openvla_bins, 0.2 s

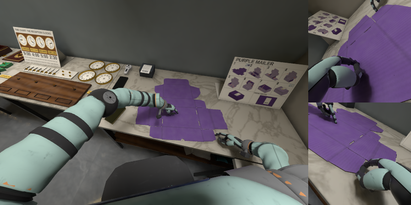R 379 239 584, -38 65 66, -1 -72 70, 0, tips 27 65 80, 20 95 99, 4 34 54. L 105 78 706, 3 58 82, -96 23 -13, 0, tips 28 -65 79, 23 -95 102, 5 -34 54. Base. Head -10 49. Camera 615, 1 -60 -80

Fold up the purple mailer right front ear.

130 130 131 131 82 164 0 128 128 128 127 125 130 128 128 128 128 128 128 128 128 128 0 128 128 128 128 128 128 128 128 128 128 128 128 128 128
